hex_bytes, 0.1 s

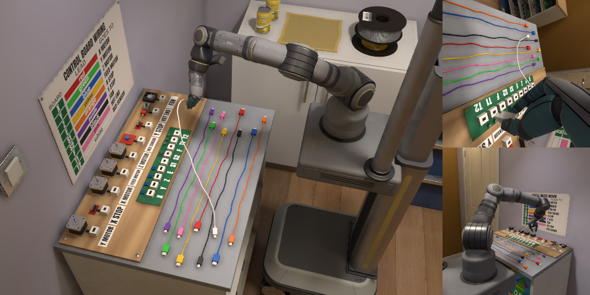R -102 955 1066, -40 91 14, 4 17 -98, 2, tips 14 29 104, 13 50 106, 6 38 53. Base. Camera 1960, 0 74 68, 100 0 0

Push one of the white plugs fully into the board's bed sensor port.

7CF8358797F07788B3FFF800800800800800800800800800800800800
